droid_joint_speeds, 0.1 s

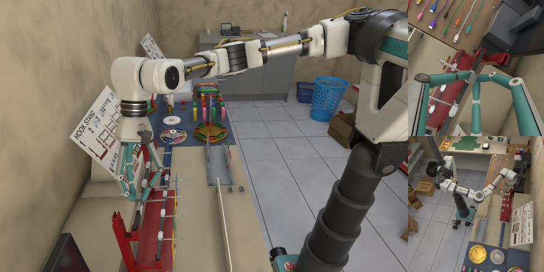R joints 76 12 -74 76 79 -80 62, 678 110 312, 8 34 -94, 100 -3 7, 6, tips 0 -18 198, 4 3 199, -4 3 199. Torso joints 522. Base. Camera 531 526 760, -5 -83 -55, -100 6 0

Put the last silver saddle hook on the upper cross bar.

[0.00, 0.00, 0.00, -0.02, 0.00, 0.01, -0.02, 0.90, 0.000, 0.000, 0.000, 0.000, 0.000, 0.000, 0.000, 0.000, 0.000, 0.000, 0.000, 0.000, 0.00]
